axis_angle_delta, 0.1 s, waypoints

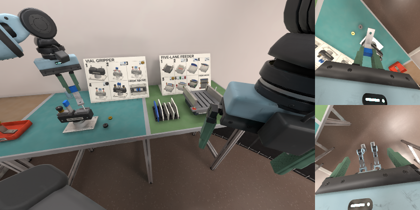R 359 -67 1085, 0 0 -100, 0 -100 0, 110. L 438 493 1061, 0 -1 -100, -88 48 0, 22. Base. Camera 212 32 1269, 74 30 -61, 37 -93 0

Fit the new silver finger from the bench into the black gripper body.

right position: 0.0 0.0 0.0
left position: -1.4 3.5 -0.2; rotation: 0.01 0.00 1.00 36.7; gripper: 0.0
base: 0.0 0.0 0.0
